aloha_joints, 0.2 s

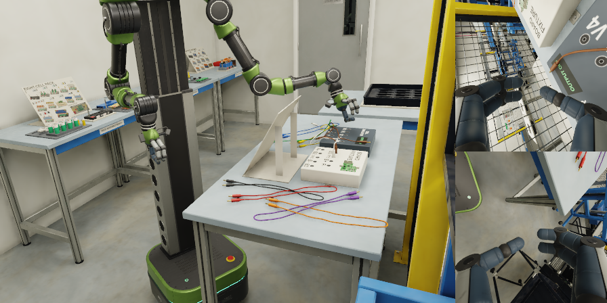R joints 0 -43 135 0 -99 0, 258 -220 962, 55 0 -84, 84 0 55, 18, tips 0 -19 130, 12 17 131, -12 17 131. L joints 58 21 77 21 -84 -79, 520 627 1022, 87 -22 -43, -37 27 -89, 24, tips 0 21 129, 12 -20 131, -12 -20 131. Torso joints 769. Base. Camera 1527 -695 1505, -79 50 -36, 55 83 -7
[1.015, 0.360, 1.346, 0.373, -1.460, -1.370, 0.19, 0.000, 0.021, 0.129, 0.012, -0.020, 0.131, -0.012, -0.020, 0.131, 0.001, -0.751, 2.364, 0.001, -1.734, 0.000, 0.15, 0.000, -0.019, 0.130, 0.012, 0.017, 0.131, -0.012, 0.017, 0.131, 0.769, 0.000, 0.000, 0.000]

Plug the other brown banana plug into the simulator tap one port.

[0.904, 0.445, 1.322, 0.108, -1.506, -1.510, 0.19, 0.000, 0.021, 0.129, 0.012, -0.020, 0.131, -0.012, -0.020, 0.131, 0.002, -0.751, 2.364, 0.001, -1.734, 0.000, 0.15, 0.000, -0.019, 0.130, 0.012, 0.017, 0.131, -0.012, 0.017, 0.131, 0.769, 0.000, 0.000, 0.000]
